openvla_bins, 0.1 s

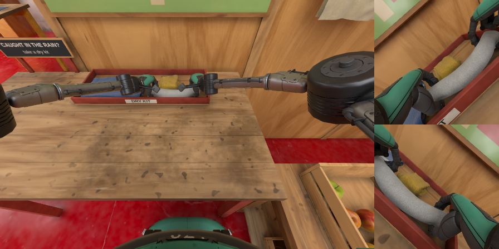R 35 -169 724, -7 35 93, -19 -92 33, 35, tips 15 22 124, 24 72 125, 6 72 125, -10 41 65, -22 39 59. L -168 -163 724, 7 36 93, -20 92 -34, 33, tips 15 -23 125, 24 -71 125, 7 -71 125, -10 -40 66, -21 -39 60. Base. Head 0 46. Camera 1318, 0 -62 -78

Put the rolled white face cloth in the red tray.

128 126 126 128 128 128 108 128 130 128 128 125 128 128 125 128 128 128 128 128 128 128 128 126 125 128 128 128 98 128 125 128 128 130 128 128 130 128 128 128 128 128 128 128 128 128 128 128 128
